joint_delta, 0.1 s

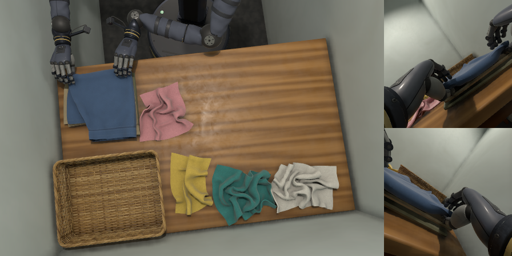R joints -4 57 -14 99 33 12 21, 573 -349 58, 76 27 -59, 55 20 81, 24, tips 14 26 124, 21 65 125, 4 66 125, -13 66 122, -28 67 109. L joints 42 -7 -92 86 -48 -93 89, 501 -166 60, 81 -2 -59, -59 1 -81, 24, tips 14 -26 124, 22 -65 125, 4 -65 125, -12 -65 122, -28 -67 109. Torso joints 639. Base. Camera 765 191 1169, -9 -2 -100, -22 98 0

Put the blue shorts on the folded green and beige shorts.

R499501502502501499501504t501499500i500503500m500503500r500503500l500504500 L500499501503500498496508t500504500i499497501m500496500r500496500l500496500
